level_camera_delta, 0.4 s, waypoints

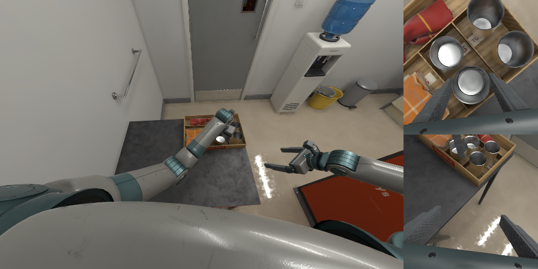R 378 645 272, -34 84 43, 79 0 62, 126. L 128 755 462, 9 98 17, 88 0 -48, 77. Base. Head 7 57. Camera 1626, 0 84 54, 100 0 0

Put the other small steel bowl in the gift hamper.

R500500500 L500523500500500500493 B500500500
